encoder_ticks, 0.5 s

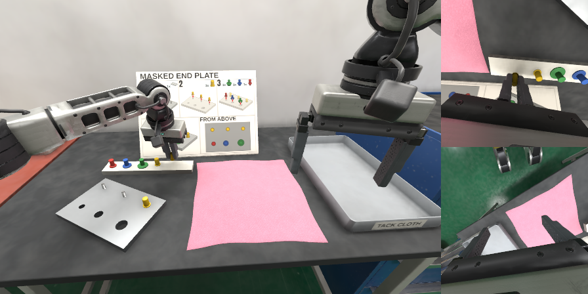R joints 118 31 -92 102 -64 97 -108, 392 -95 1030, 0 0 -100, 0 100 0, 110. L joints 87 45 -83 78 -101 84 -141, 574 289 877, 23 2 -97, -11 99 0, 12. Torso joints 319. Base. Camera 127 22 1214, 82 21 -53, 24 -97 0
3388,2404,999,3204,1319,3152,814,110,3033,2565,1105,2933,895,3000,442,12,319,0,0,2048

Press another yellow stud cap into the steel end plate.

3388,2403,1002,3203,1319,3155,814,110,3077,2753,1100,3188,922,3055,587,11,317,0,0,2048
